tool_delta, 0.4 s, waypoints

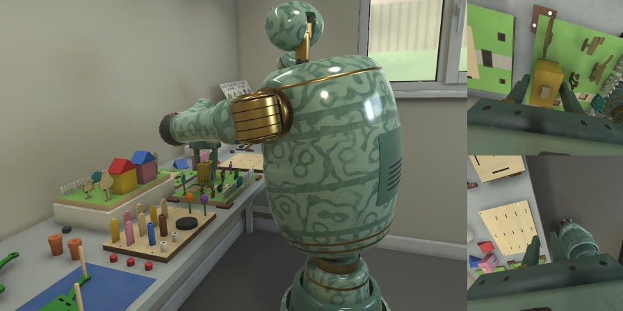R 221 214 1483, 0 100 0, 92 0 -38, 22. L -119 368 1259, 0 100 -1, 92 0 -39, 59. Base. Camera 420, -1 25 97, 100 5 0

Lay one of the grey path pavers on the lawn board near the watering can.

R500500500 L485493425500500499500 B500500500
